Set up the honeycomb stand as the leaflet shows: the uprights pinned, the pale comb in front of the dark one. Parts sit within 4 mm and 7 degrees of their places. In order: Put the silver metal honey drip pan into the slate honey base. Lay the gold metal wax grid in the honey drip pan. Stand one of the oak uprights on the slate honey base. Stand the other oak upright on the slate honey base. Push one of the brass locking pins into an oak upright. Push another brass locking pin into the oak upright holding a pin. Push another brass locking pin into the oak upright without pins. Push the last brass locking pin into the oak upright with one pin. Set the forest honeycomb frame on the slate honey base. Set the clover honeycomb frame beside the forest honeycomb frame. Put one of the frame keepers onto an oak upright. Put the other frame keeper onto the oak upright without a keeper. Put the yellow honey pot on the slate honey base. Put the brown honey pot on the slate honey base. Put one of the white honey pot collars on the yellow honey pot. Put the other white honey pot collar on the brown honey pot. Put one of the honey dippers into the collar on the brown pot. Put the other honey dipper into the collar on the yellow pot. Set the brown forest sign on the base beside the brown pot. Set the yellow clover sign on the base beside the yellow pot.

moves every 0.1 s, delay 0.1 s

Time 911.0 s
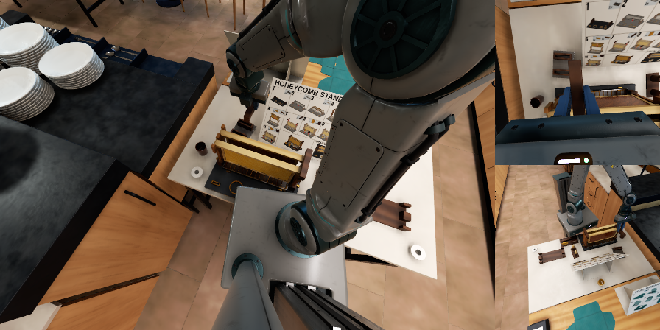C566 R499629364509596525594500467020e530520288 E508566

R451509475
R454510474
R458510475
R467512480
R477514485
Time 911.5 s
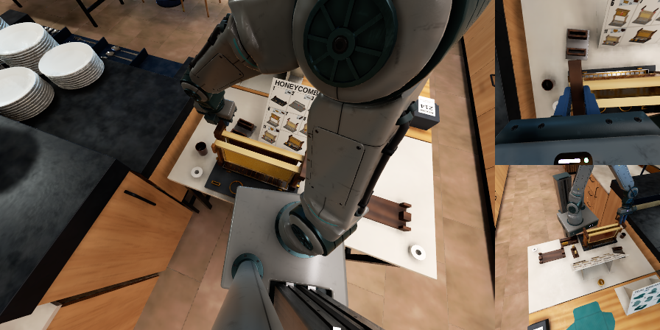C566 R475634351509596525594500467020e521521290 E508566

R488514492
R497511497
R501507499
hold
hold
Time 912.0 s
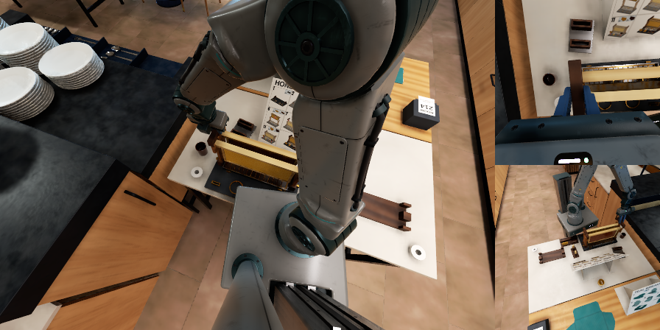C566 R471640348508596525594500467020e516523293 E508566

hold
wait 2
R500501500501501499500
R500502500503501499500
R500502500502501499500
hold
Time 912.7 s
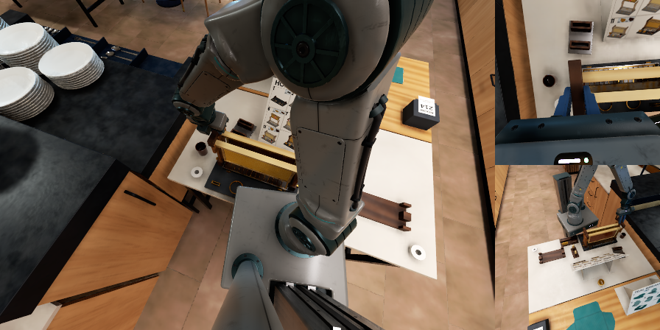C566 R471640348510596527594500466020e515523293 E508566

hold
hold
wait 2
R499502499
R499503499
R500505501
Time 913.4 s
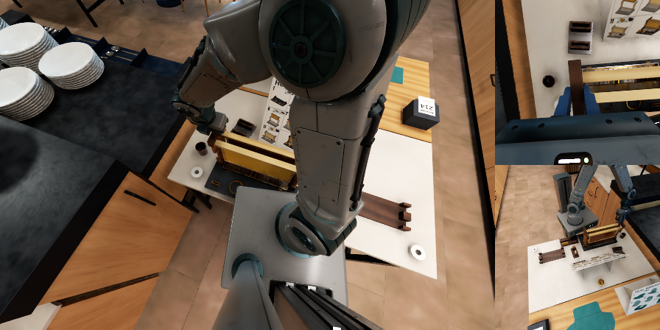C566 R471641348510596527594500466020e515524293 E508566

R502505502
R502506501
R501505500
R500505500
R500505500
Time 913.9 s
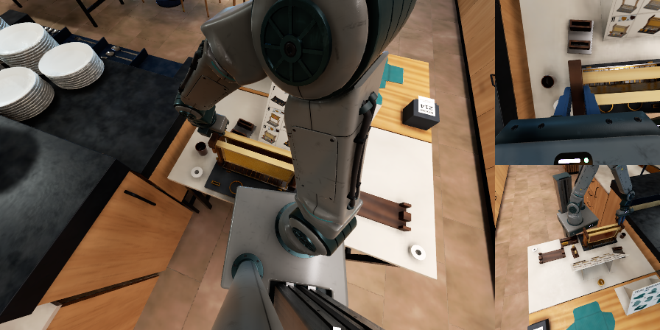C566 R471643348510596527594500466020e513525295 E508566

R500506500
R500506499
R500506499
R500506499
R500500500500500500500
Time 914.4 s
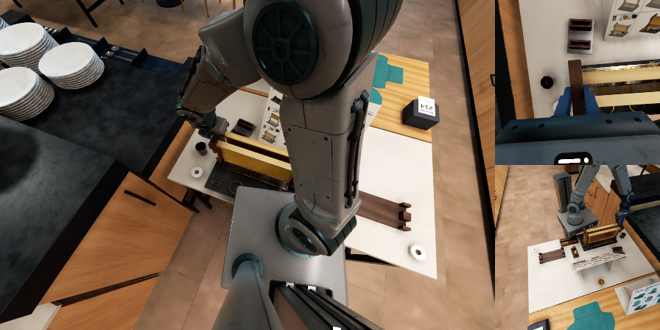C566 R471646348510596528594500466020e512525296 E508566

hold
hold
hold
hold
hold
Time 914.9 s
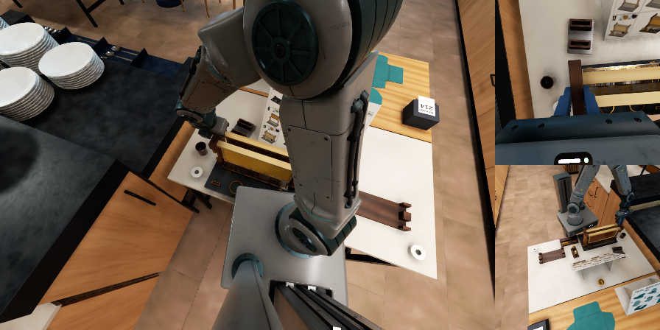C566 R471646348510596528594500466020e512525295 E508566

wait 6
R500500499
R500501499
hold
R500502500499500500500
R500503500
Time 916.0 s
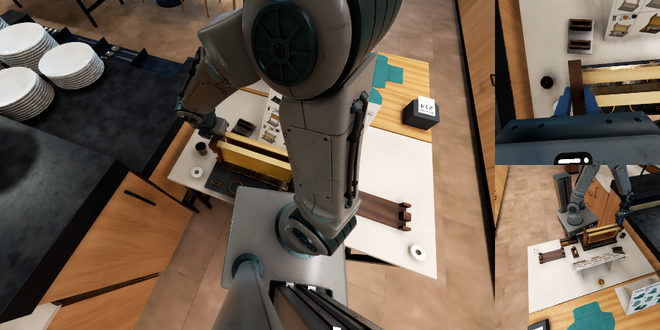C566 R471646348510595528594500466020e512525295 E508566

R501504500
R501505500
R500503500
R500501500
hold
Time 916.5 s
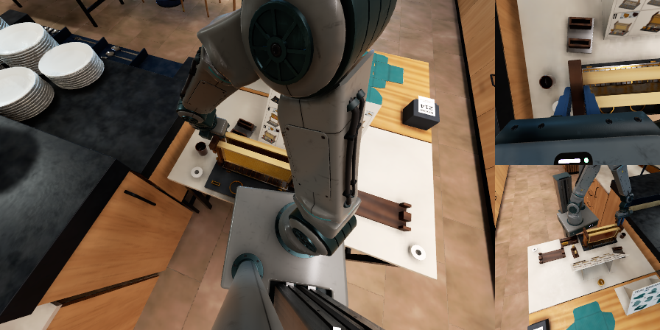C566 R471647348510596527594500466020e511526296 E508566

hold
R500500500500500500500
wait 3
R500500500500500500516
hold
hold
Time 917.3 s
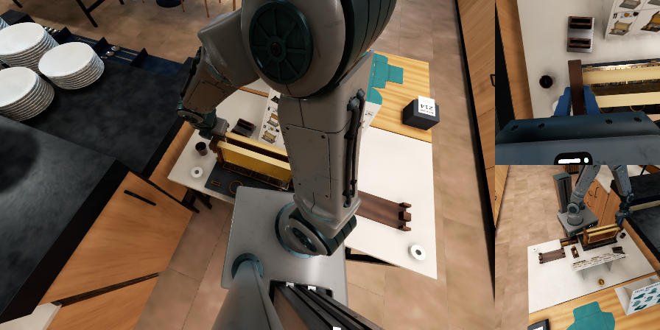C566 R471647348510596526594500466034e511526296 E508566

hold
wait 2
R500491500501500500500
R502482501
R507477507
R516477515
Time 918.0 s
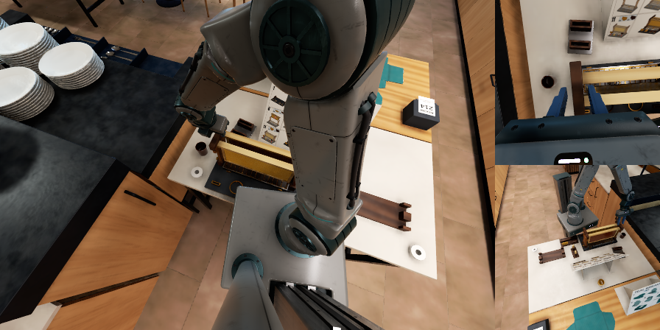C566 R471644348510596527594500466036e514525294 E508566

R526480527
R534482534500500500536
R539485538
R540486538
R540486538
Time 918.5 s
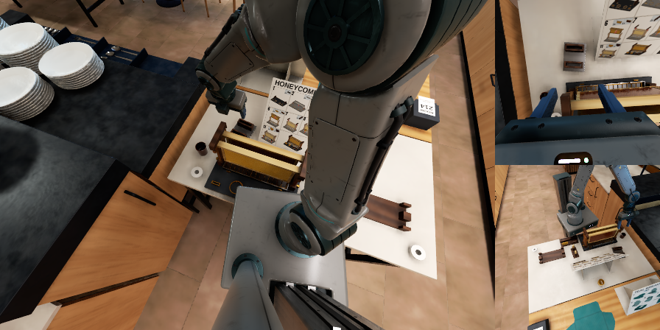C566 R485634362510596527594500466072e522522293 E508566

R540486538
R540487538
R541488537
R542490537
R542492537
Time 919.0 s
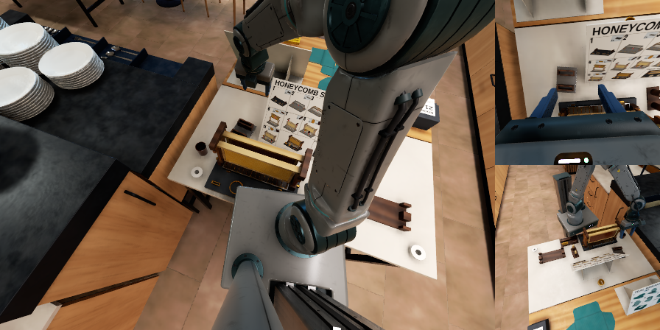C566 R506627382510596527594500466072e529523298 E508566

R542496538
R543499537
R543505536
R543510535
R543515533500501500500
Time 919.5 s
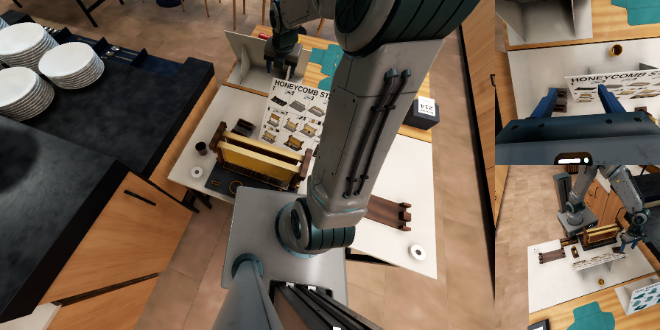C566 R530626403510596527594500466072e535527310 E508566

R543520530499503500500
R543525527496508502500
R542529523494511503500
R541532520493513504500
R540535515493514504500
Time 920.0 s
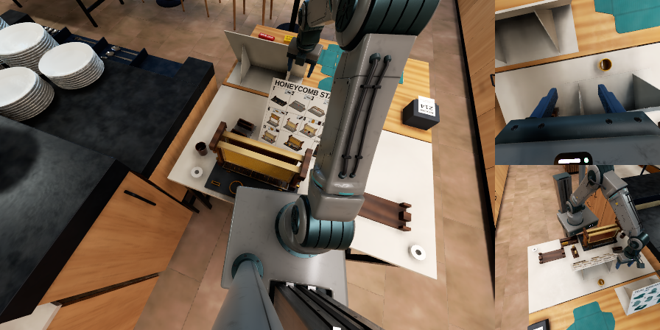C566 R550637417510597520590500457072e543538327 E508566

R538538511493514505500
R537540507493513505500
R536542502494513505500
R534544497495513505500
R530545492496509504500
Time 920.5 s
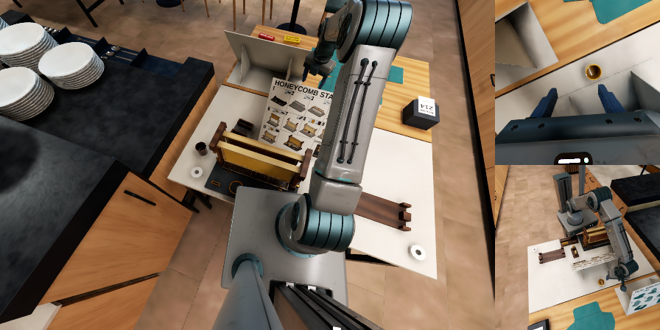C566 R572659422504600504575500434072e554556343 E508566

R526544489498505503500
R520539487
R514532488500501500500
R508522492
R504514495
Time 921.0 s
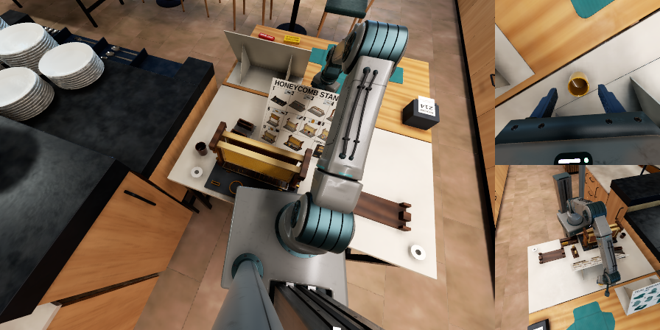C566 R583678417500600501571500429072e563567348 E508566

R501507498
R500502500
hold
hold
R495504498
R490509496
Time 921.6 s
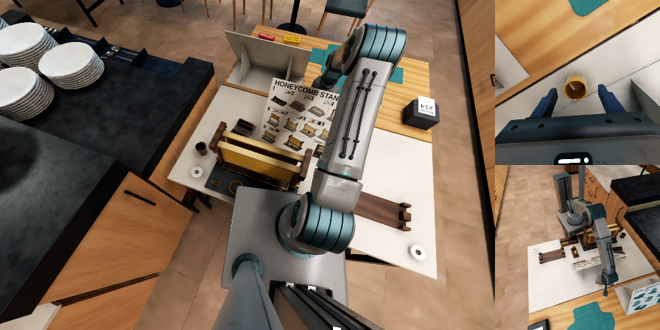C566 R584682416501600501570500429072e564569349 E508566

R490514496499500501500
R495517497
R498518498
R499518499
R499516500
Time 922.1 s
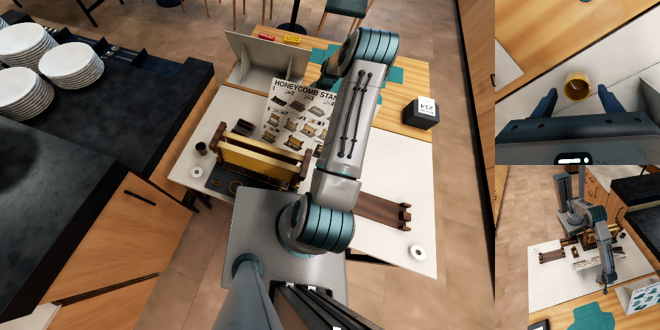C566 R580689414500600500570500429072e563572351 E508566

R500515500
R500510500
R500507500
hold
hold
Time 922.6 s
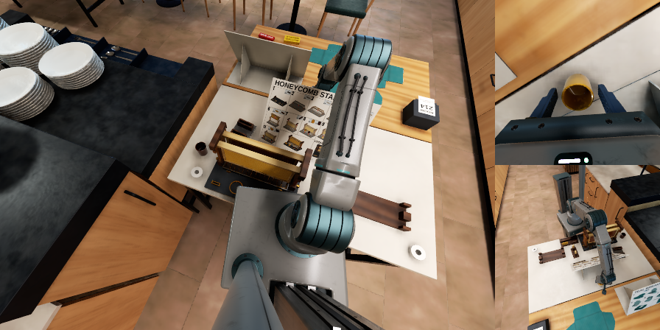C566 R580696414500600500570500429072e563577353 E508566

hold
R500500500500500500470
R500500500
hold
hold
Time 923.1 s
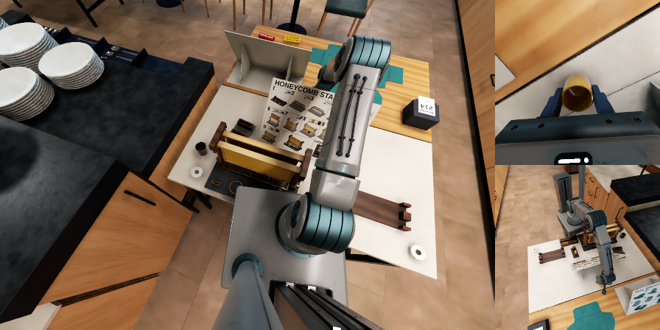C566 R580696414500600500570500429050e563577353 E508566

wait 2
R500491500500500500490
R499482501
R492477510
R483478520
R472479529
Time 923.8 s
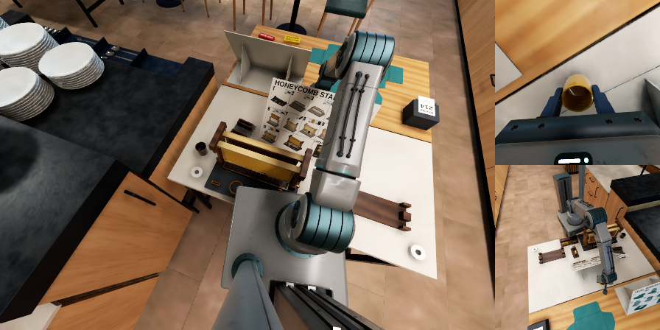C566 R579690416500600500570500429050e562574352 E508566

R465478530
R460476528
R459474524
R457473519
R456471514
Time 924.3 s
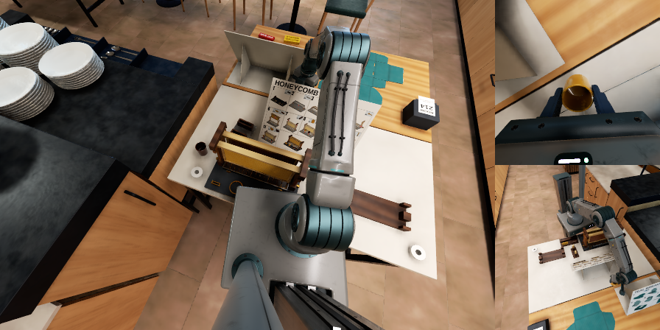C566 R561678430500600500570500429050e551575354 E508566

R455470509
R455470505
R454471500e479486494
R454471495500499500500e480483491
R454472490500498500500e479480489
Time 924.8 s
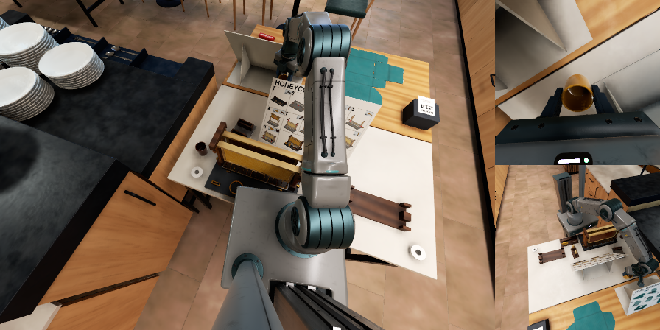C566 R537663434500600500570500429050e538570353 E508566

R454474485500496500500
R456476479499494500500
R458478473499493500500
R462479467500493500500
R465481462500493500500
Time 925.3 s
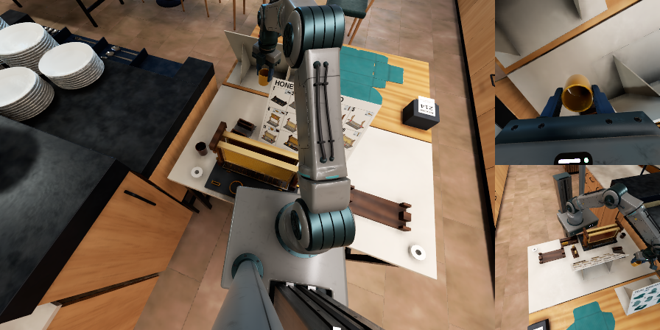C566 R514650425500600500576500435050e528558345 E508566

R469482458499493500500
R472483456499493500500
R475484454499493500500
R478484452499493500500
R481484451499493500500
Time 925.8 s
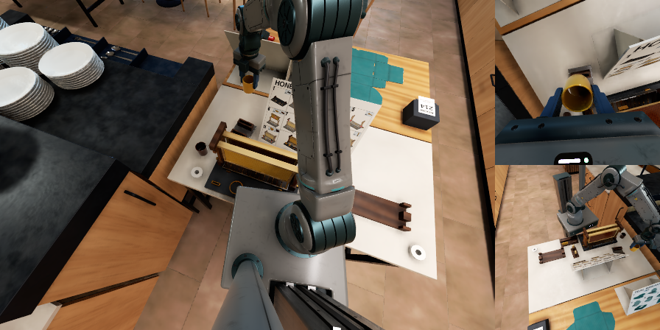C566 R498641403500600500584500445050e523542329 E508566

R482484450499493500500
R484483450
R485483451500498500500
R486483452
R486483454
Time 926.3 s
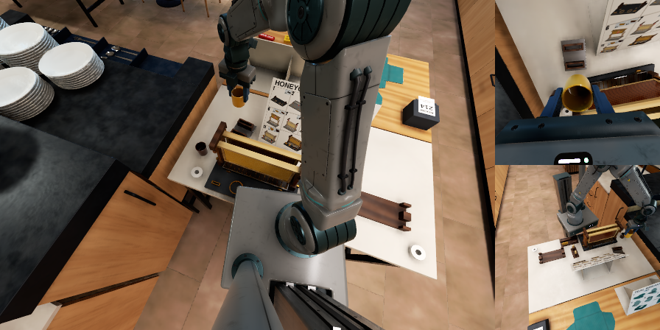C566 R489632377500600500588500453049e523529310 E508566

R487484461
R488486469
R491490480
R493493488
hold
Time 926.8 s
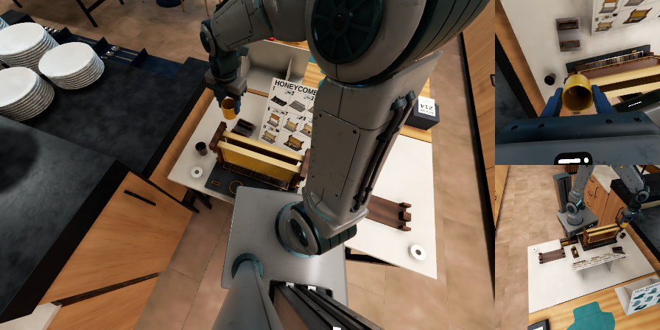C566 R482625359500600500588500453049e525522296 E508566

R499499499
hold
hold
B497500499
B487500495
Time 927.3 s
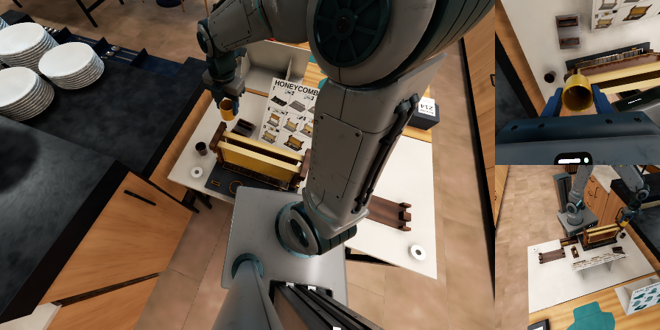C566 R481624357500600499588500453049e525522295 E508566

R500499499 B473500490
B459501484
B448501480
B441501477
B437501477
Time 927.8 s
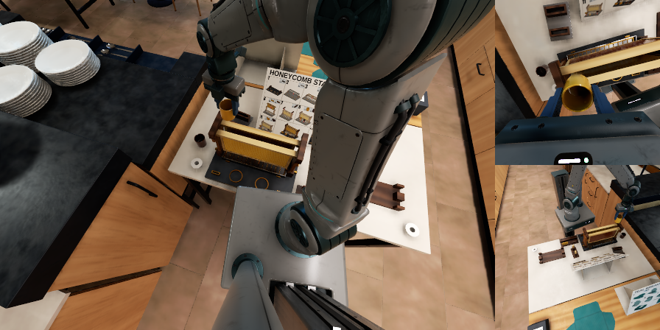C566 R481624357500600499588500453049e525522295 E508566

B438501476
R501500500 B442501478
R501500501 B450501481
R500500501 B461501485
B475501491
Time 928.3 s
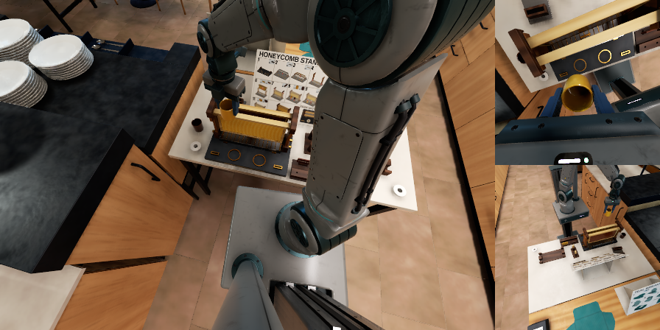C566 R482624357500600500588500453049e525522297 E508566

hold
hold
hold
hold
hold
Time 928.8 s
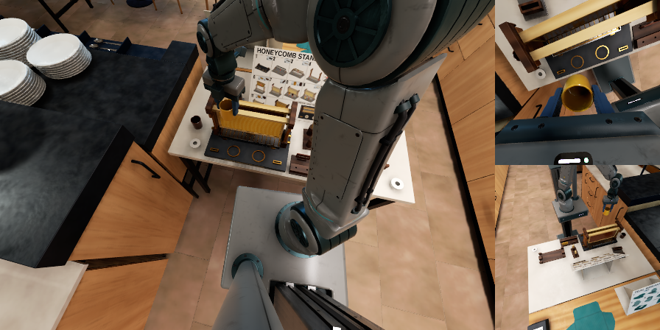C566 R481624357500600499588499453049e525522295 E508566

hold
hold
R500508499 B500500500
R500518499
R500531499
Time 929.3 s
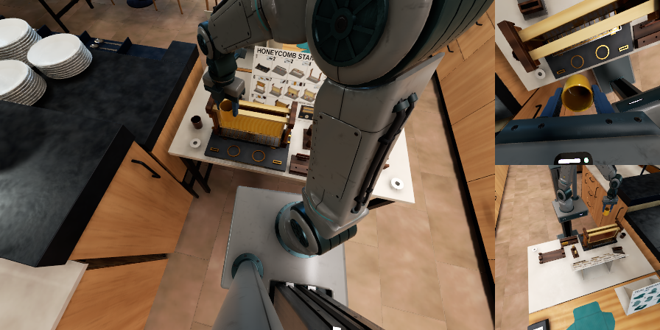C566 R481625357500600499588500453049e525522295 E508566

R500540498
R500547497
R500549497
R500550497
R500550497
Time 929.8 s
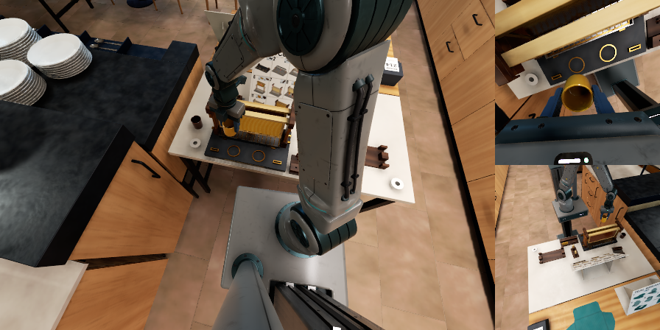C566 R481649356500600499588499453049e519527305 E508566

R501550498500499500500
R500550500
R500547503
R501542505
R501533505
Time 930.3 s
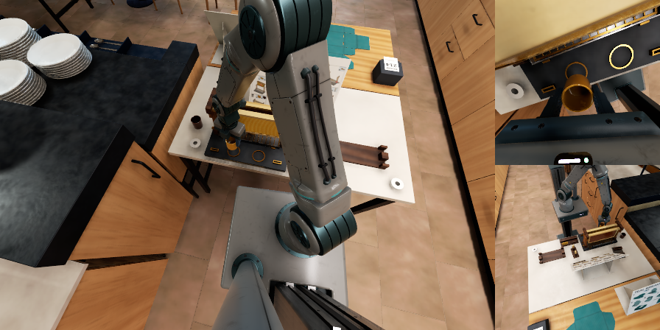C566 R481675356501600499589499454049e509539320 E508566

R501525504
R500517502
R500512500
hold
hold
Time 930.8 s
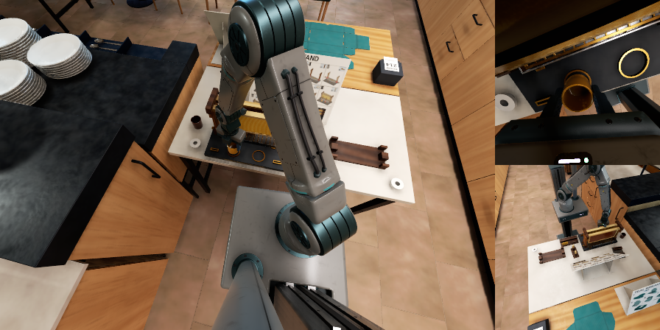C566 R481686358500600499589499454049e504548328 E508566

hold
R501500500
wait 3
R500501500
R500503500
R500505499
